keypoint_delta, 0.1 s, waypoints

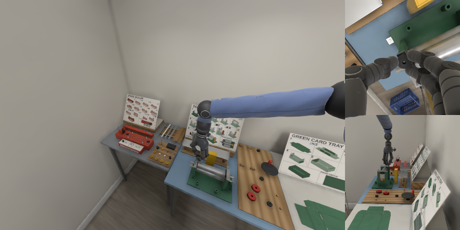R 166 650 487, 0 100 0, 58 0 -82, 12, tips 0 -18 176, 15 17 177, -15 16 177. Base. Camera 828, 0 56 83, 100 0 0

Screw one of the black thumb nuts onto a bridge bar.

R501501500515500494485500506t500509497i500495498m500493498 B500500500
